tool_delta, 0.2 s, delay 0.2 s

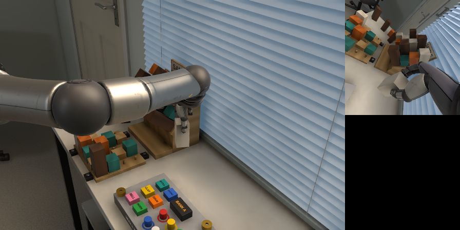R 25 495 776, 1 100 1, -14 0 99, 31, tips 13 16 104, 20 60 105, 5 60 105, -8 34 49. Base. Camera 1390, 0 51 86, 100 0 0

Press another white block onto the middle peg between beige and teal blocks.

R610518505500501480486t501517496i499491498m500491497r500501498 B500500500
